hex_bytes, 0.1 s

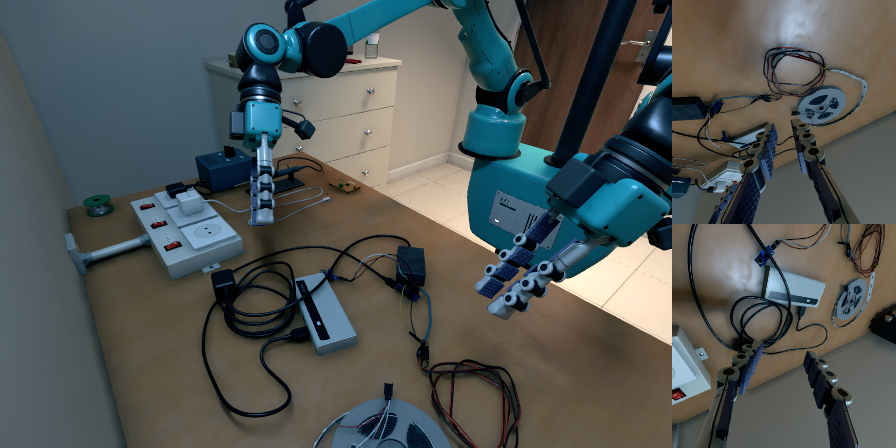R -112 278 476, 3 82 -57, 33 -54 -77, 58. L 189 274 298, -50 87 -4, 7 0 -100, 22. Camera 429, 1 53 85, 100 -1 0

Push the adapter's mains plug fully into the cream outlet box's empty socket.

7CF7968057CA805630803800800800800800800CF6
